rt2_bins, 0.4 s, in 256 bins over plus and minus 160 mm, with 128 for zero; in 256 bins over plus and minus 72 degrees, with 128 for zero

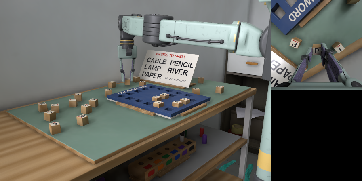R 875 193 56, 0 0 -100, 24 97 0, 25. Base. Camera -298 618 335, 90 -36 -27, -37 -93 -1

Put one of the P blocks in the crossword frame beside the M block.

0 84 112 155 127 128 89 221 128 128 128
